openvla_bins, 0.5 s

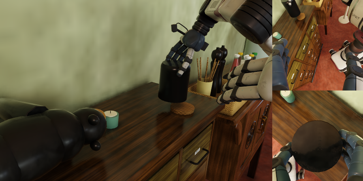R 147 -87 977, -50 82 26, -11 -36 92, 103, tips 0 -62 145, 23 54 147, 0 58 146, -23 55 147. L 218 23 420, 15 33 93, 88 39 -27, 126, tips 0 76 145, 23 -74 147, 0 -74 147, -23 -74 147. Camera 420, 4 -94 -35

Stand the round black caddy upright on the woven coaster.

153 135 118 128 122 126 177 128 128 128 128 128 128 128 128 128 128 128 128 128 128 128 128 128 128 255 128 128 128 128 128 128 128 128 128 128 128 128
